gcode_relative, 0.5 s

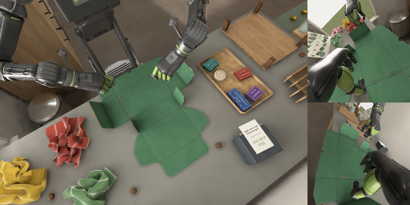R 372 -146 111, 9 18 -98, 45 87 20, 30, tips 16 16 107, 16 78 108, 6 44 74, -10 40 66, -22 39 60. L 467 96 119, -1 -7 -100, -3 100 -7, 29, tips 16 -16 107, 16 -78 107, 6 -43 74, -10 -40 66, -21 -39 60. Base. Camera 794 -122 741, -36 16 -92, 53 84 -6

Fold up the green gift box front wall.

T1 G91 G1 X-34.4 Y54.6 Z-22.6 A1.2 B-1.6 C-18.7 S30.1
T1 M100 (thumb) -0.1 -0.5 -0.7
T2 G91 G1 X21.3 Y-96.4 Z-38.1 A3.7 B-0.1 C-0.4 S29.8
